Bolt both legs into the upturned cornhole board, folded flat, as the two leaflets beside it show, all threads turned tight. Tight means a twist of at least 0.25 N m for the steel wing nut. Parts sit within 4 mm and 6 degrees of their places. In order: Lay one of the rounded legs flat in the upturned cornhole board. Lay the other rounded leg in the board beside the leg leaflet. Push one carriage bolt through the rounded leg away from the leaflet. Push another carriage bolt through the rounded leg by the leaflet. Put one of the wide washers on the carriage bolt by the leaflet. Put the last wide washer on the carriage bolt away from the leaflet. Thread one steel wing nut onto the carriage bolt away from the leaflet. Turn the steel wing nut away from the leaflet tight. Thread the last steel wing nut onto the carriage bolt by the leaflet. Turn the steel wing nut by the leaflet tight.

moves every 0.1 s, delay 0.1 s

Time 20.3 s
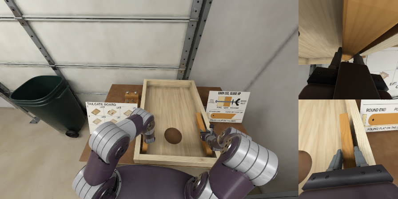C547 R608709360516564576598483494038e581609294 L492711367490572569402482505038e489602314

hold
hold
R499497498
hold
hold
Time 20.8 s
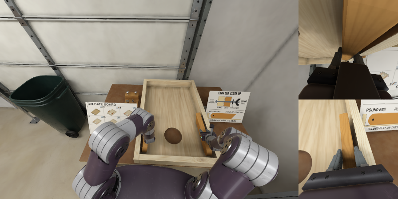C547 R608709359515564575598483494038e581609294 L492711367490572569402482505038e489602314

hold
R499498500500500500510 L499499499500500500510
R499499500501500500505 L499499499500500500505
hold
hold
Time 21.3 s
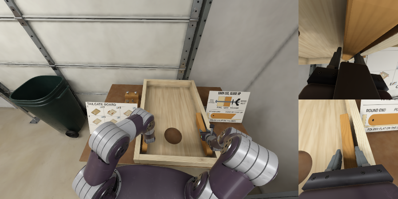C547 R608709360515563576598483494043e581609294 L493711367490572569402482505043e489602314

R499499499
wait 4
R498497499499500500500 L499498499
R498495499 L499496498501501501500
R497490499 L500491498
